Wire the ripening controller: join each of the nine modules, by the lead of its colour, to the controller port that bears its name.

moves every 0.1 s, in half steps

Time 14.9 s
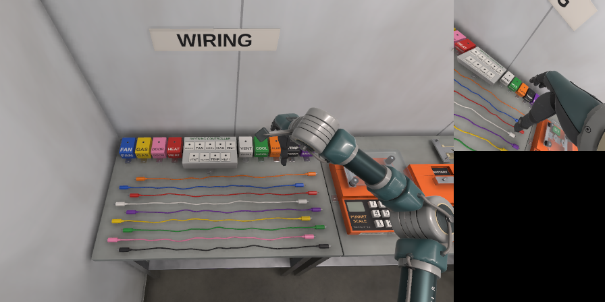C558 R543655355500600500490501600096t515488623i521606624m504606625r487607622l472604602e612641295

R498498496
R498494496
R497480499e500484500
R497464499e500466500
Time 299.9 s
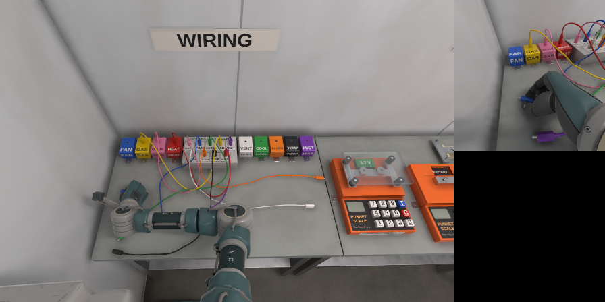C558 R414726349443578527544500590003t516534625i516560626m506543574r490540566l478539559e511681305

Rt500515495i502484494m500500497r500500498l501500498
Rt501525489i504475488r500500497
Rt502529487i505474487m500500497l501500497
Ri505473487m500500497r500500497
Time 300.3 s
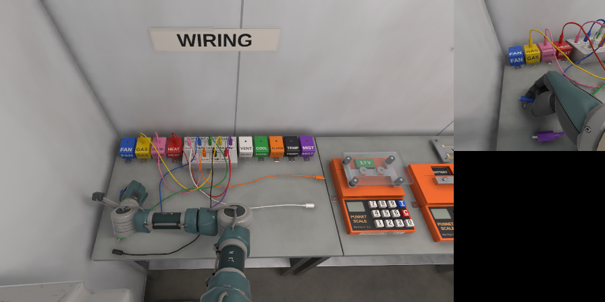C558 R414726349443578527543501590001t517535624i517558625m506544571r490540563l479539557e511681305

Rt502528488m500500497r500500497l500500498
Rm500500497r500500497l500500498
R499500498m500500497r500500497l500501498
R499498498
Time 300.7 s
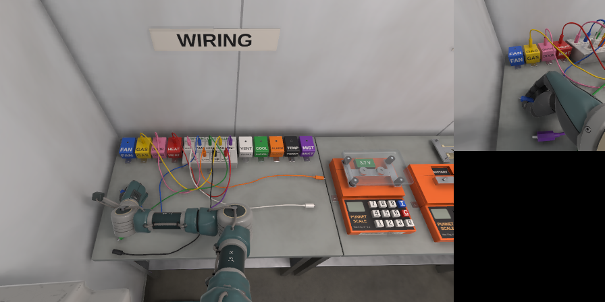C558 R414726349443578527543500590001t516535624i516558625m506544567r491540560l479540554e511681305

R499494498m500500497r500501497l500501498
R499488498t502525490i505476489m500500497l500501498
R497480499t501516494i503484494m500500497l500501498
R498474501t501513496i502487496m500501498r499501498
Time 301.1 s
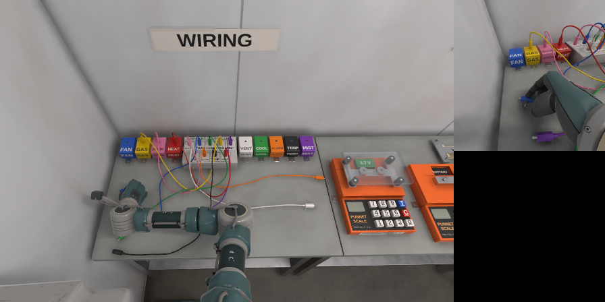C558 R414724349443578527543500590001t516535624i516558626m507544564r491541557l478541552e511681306

R497468503502500499500m500501498l500501499
R497458510508492493500r499501499e501472519
R495448513514482486500r500502499e504458526
R496450517517476482500e509454527
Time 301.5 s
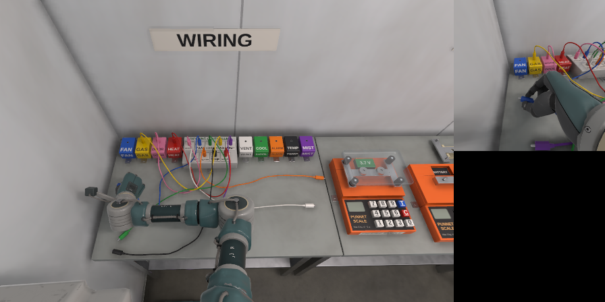C558 R413715352446580528536492593002t516534624i516558626m507545562r490543556l478542551e512676309

R495458519518474482500e509456522
R496466521521472478500e508456520
R494468522521472478500e508458519
R494472522521472478500e507460517
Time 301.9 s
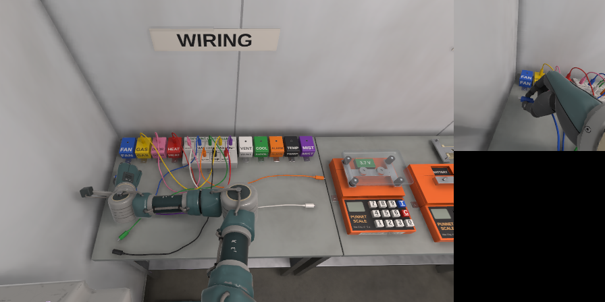C558 R413708356452583529517476596002t516534624i516558626m507545562r490543555l478542551e514666314

R494474522520472481500e506462515
R495478524520472479500e508460514
R495478524521474478500e505460513
R495480524521474478500e505462511
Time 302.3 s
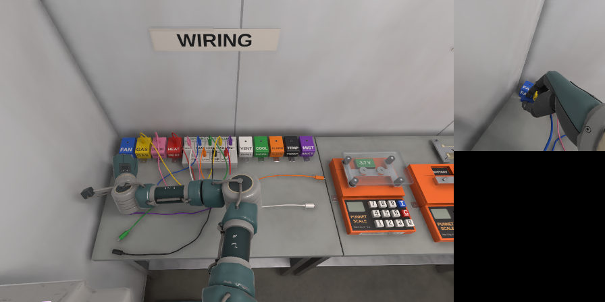C558 R412703362460585533490460591002t516534624i516558626m507545562r490543555l478542551e515658317

R495482524520472481500e506460510
R495484526520472479500e504462509
R494484526521472478500e501464508
R493486525521472478500e497466508
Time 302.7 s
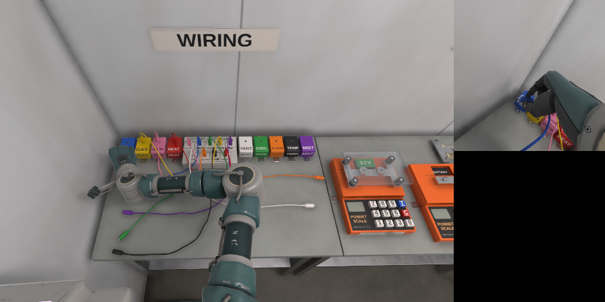C558 R412700368466586538465451580002t516534624i516558626m507545562r490543555l478542551e516650319

R493488525520472479500e499466507
R493488525520472481500e494468507
R495488524522472480500
R495490524521472478500
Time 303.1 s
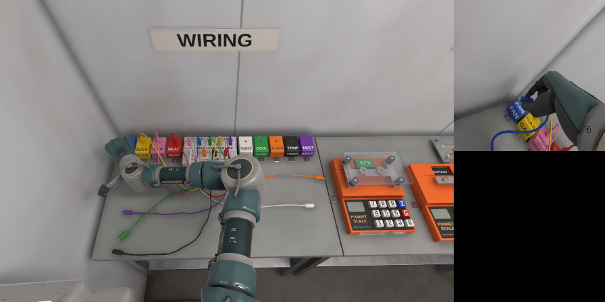C558 R411698374471584545443447562002t516534624i516558626m507545562r490543555l478542551e515643320

R495492524520474479500
R495494526520474479500
R495494526521472478500
R495496524522472480500
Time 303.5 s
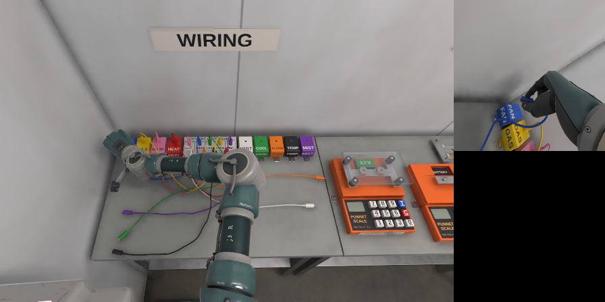C558 R411697380474582552424450541002t516534624i516558626m507545562r490543555l478542551e513637321

R495498524520472481500
R495500524520472479500t502515495i502486495
R495500524521472478500t502514495i502487495
R494500522521474478500
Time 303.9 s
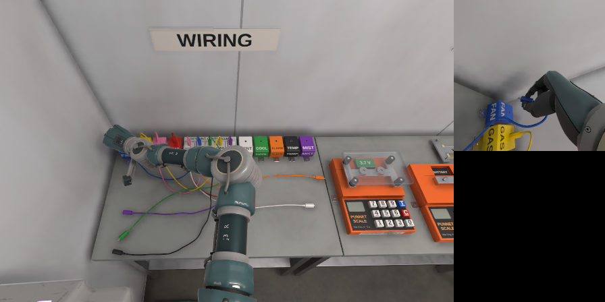C558 R410697386475577558411458517002t516534624i516558626m507545562r490543555l478542551e511635321

R496504521520474479500t502515495i503486495
R496506523520474479500t501513496i502487495
R498508520520472479500t501515495i502486494
R497508519520472481500t501513496i502487495
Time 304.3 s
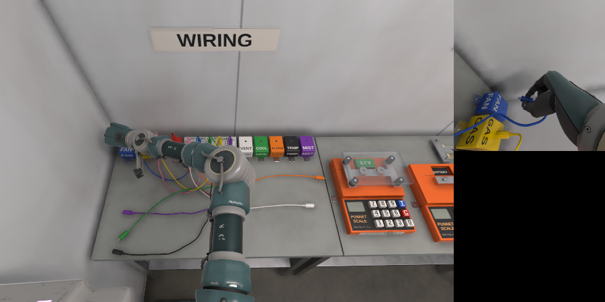C558 R409698391474573564404472493002t517534624i516558625m507545562r490543555l478542551e507635322

R498512520520472481500
R498516520521474478500t501515495i502486495
R496518517521474478500t501513496i501487496
R497522514521472478500i502487496
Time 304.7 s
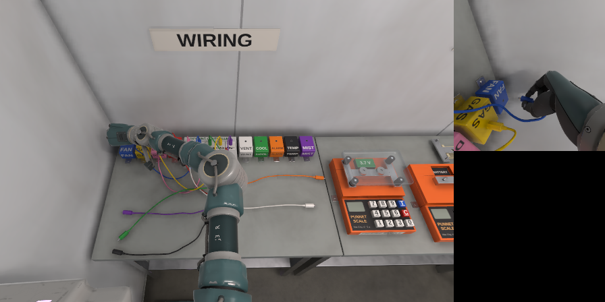C558 R409701396471567569405489471002t517535624i516559626m507545562r490543555l478542551e503639322

R499528513518474482500
R499530513512484487500
R497530510506492493500
R497518503
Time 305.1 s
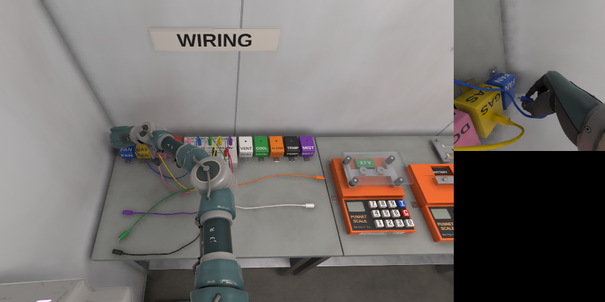C558 R409708399469564571408499460002t517534624i516559626m507545562r490543555l478542551e498646321

hold
hold
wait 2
R500504496502500499500
R500508496504500498500
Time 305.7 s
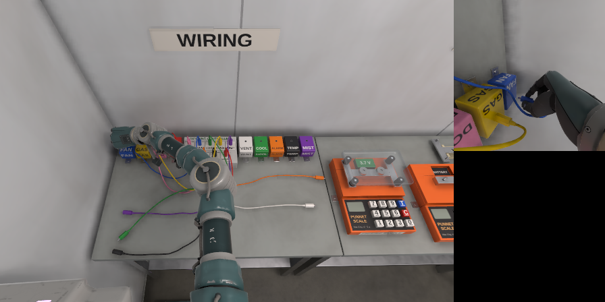C558 R409708399469563571408499460002t517534624i516559626m507545562r490543555l478542551e497647321

R500512494
R498510496t500514496i502486495
R498510496502500499500
R498510496
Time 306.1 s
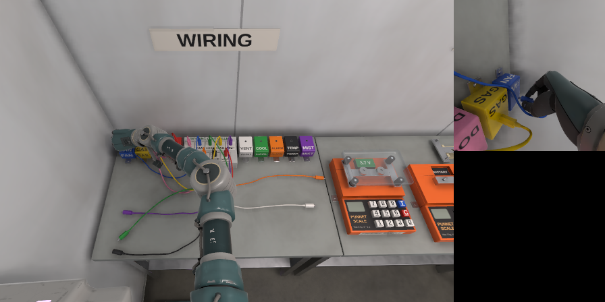C558 R409711399469562572408501460002t516535625i516559626m507545562r490543555l478542551e497649320

R498510496
R499508498
R501506497
hold
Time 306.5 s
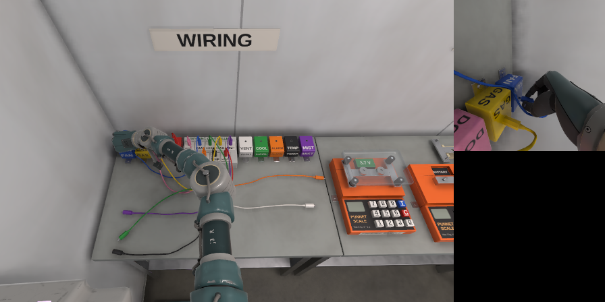C558 R409712398469562572408501460002t515535625i516559626m507545562r490543555l478542551e497650320

Rt501517494i503483494
Rt502520493i504480492
Rt502524491i504476490
R502506499496500502500t503526489i504473488
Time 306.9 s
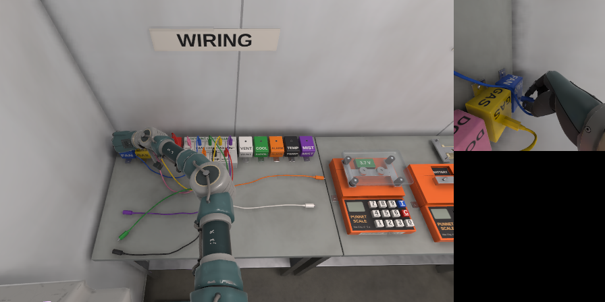C558 R409712398469562572408501460001t515536624i519559626m507545562r490543555l478542551e497650320

R504510500495502504500t503528488i502470486
hold
hold
R503506503500500500500i504469485
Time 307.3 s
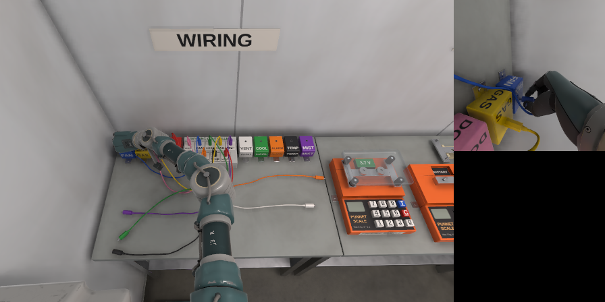C558 R409713398468563571408498461000t513537624i517559626m507545562r490543555l478542551e497652320

hold
hold
R508506503497500503500
R512508504497500508500
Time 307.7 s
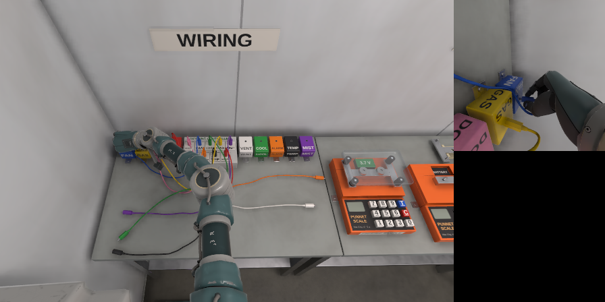C558 R409713398467563570408496460000t513537624i517559626m507545562r490543555l478542551e497653319

R512508504
R510508503499502503500
hold
hold
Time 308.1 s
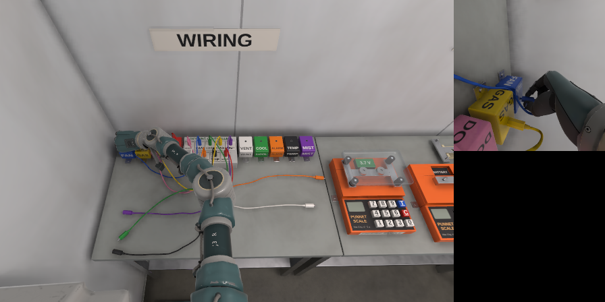C558 R409713398464563569409492460000t513537624i517560626m507545562r490543555l478542551e498655319

R509510505498500501500
R511512506494500502500
R510512504496502502500
R508510503
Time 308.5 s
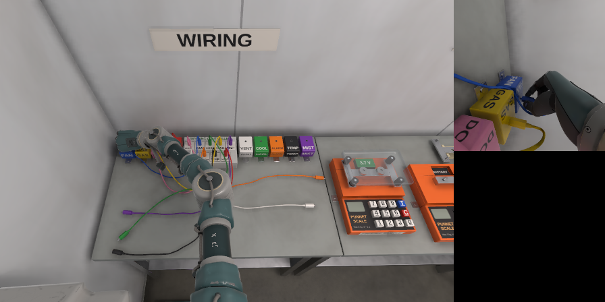C558 R410713399462563568409488460000t513537624i517560626m507545562r490543555l478542551e497656318

hold
hold
R508512503497500499500
R509516505498500501500
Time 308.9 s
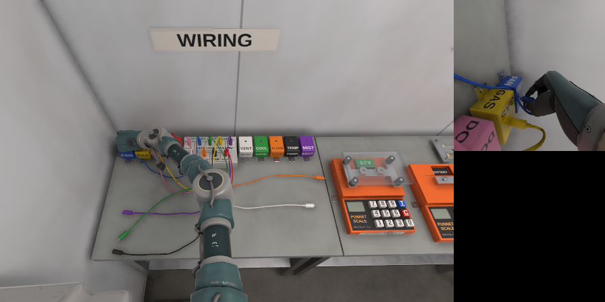C558 R410713399462564567409488460000t513537624i517560626m507545562r490543555l478542551e497657318

R508516503498502501500
R508514503
hold
hold
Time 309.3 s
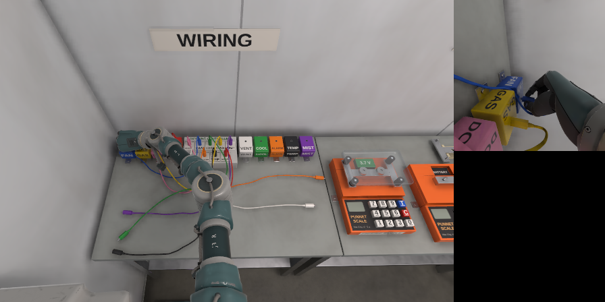C558 R410714399461564567409486460000t512538624i517560626m507545562r490543555l478542551e496658318

R508516503
R508518503500502500500
R508518503
hold
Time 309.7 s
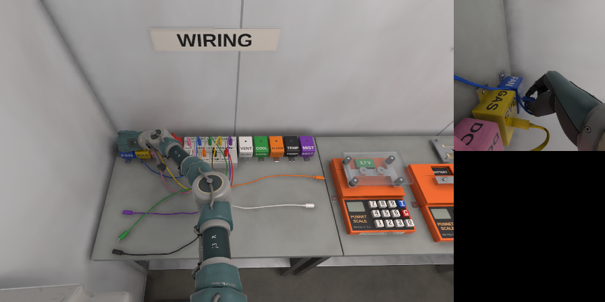C558 R410714399460563567409485461000t511538624i517560626m507545562r490543555l478542551e496659318

hold
R505510502t507524490i504471487m500500501r500499501l500500501
R502504499t506511496i502484494m500500502r500498504
R500502500t505496500i499499498m500499507r500497508l501499504
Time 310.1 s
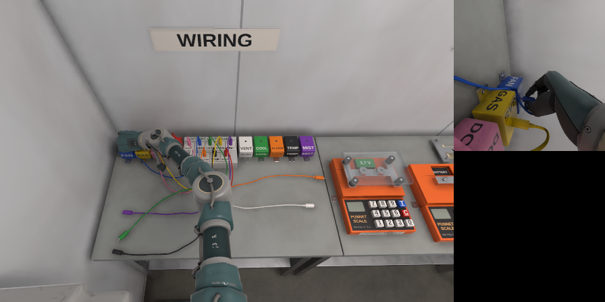C558 R410714399461563567409485461000t511538624i517560626m507545563r490542557l478542552e497658318

R499498498498500496500t504491501i498505499m500499510r500499505l501498505
R496494500498498490500t504491501i499505499r500500503
R492488501495498483500i499504500m499500505r500500502
R491486499494500479500t500498500l500500502e464466506
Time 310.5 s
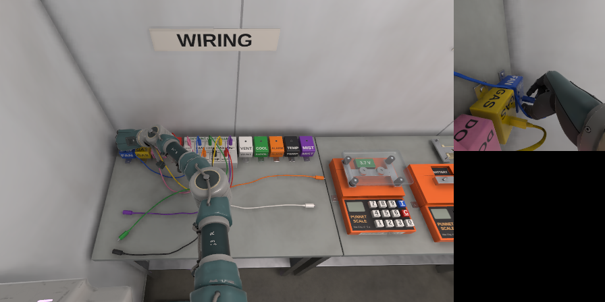C558 R409714399465567565409490461011t516528625i515565625m506544573r490541563l479540556e494654319

R491486499495500478500i500500501r500500502e462474503
R495492498496500484500i500499500r500500502l500500502
Rr500500502
hold
